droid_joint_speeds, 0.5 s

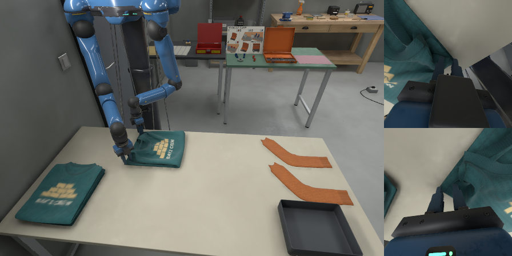R joints -34 29 56 0 -84 -14, 510 77 29, 0 0 -100, -74 67 0, 25. L joints -39 -20 115 0 -95 -11, 257 71 34, 0 0 -100, -77 -64 0, 21. Torso joints 716. Base. Camera 1286 576 907, -78 -12 -62, -13 99 -3

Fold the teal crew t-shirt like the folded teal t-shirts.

[0.10, 0.03, -0.05, 0.00, 0.02, -0.03, 0.78, -0.18, -0.02, 0.01, 0.00, 0.02, 0.21, 0.81, 0.000, 0.000, 0.000, 0.000]
